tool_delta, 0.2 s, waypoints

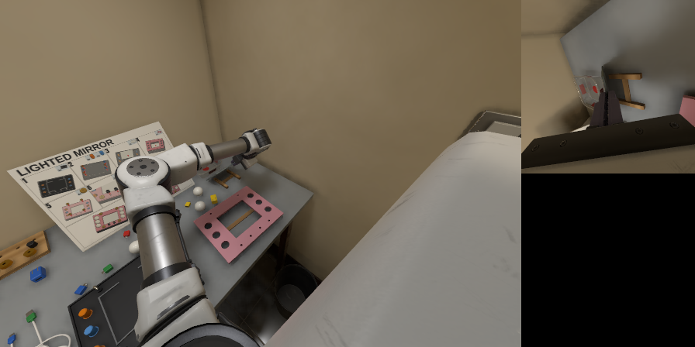R -115 477 637, -51 74 44, 56 67 -48, 4. Base. Head -38 40. Camera 574, 0 65 76, 100 0 0

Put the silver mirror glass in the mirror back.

R499473502479500500497 B500500500
